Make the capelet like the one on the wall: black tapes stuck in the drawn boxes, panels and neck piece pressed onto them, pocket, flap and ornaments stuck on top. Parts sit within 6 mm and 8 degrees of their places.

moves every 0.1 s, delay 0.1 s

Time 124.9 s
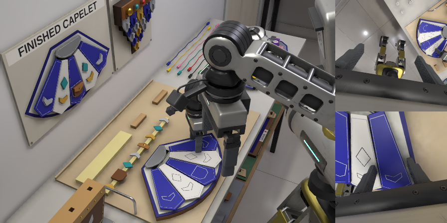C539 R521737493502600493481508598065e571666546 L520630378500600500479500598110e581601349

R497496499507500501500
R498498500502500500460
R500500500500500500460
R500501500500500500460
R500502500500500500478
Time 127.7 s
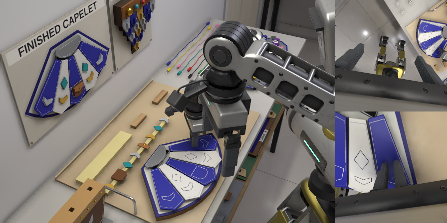C539 R519736494500600500480500598013e568669545 L520630378500600500479500598110e581601349

R463493480501485500539
R451497474500480499500
R445499470500477499500e447528467
R443501468500476500500
R442501468500476501500
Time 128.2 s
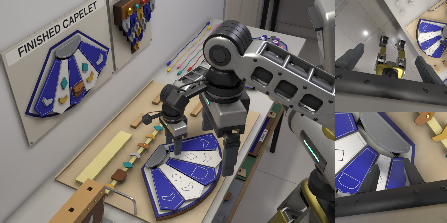C539 R495733481502600500448501586052e542684530 L520630378500600500479500598110e581601349

R442501469501476501500
R443501470501476501500
R448502472500478501500
R455503477500481501500
R468505484500487501500
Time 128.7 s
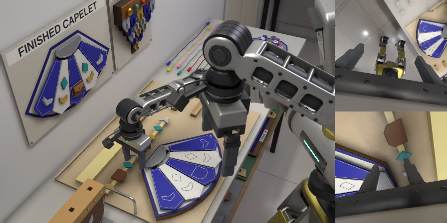C539 R466734465502600501417501556052e522686504 L520630378500600500479500598110e581601349

R482506491500493501500
R492504497500497501500
hold
R499500501500500501500
hold
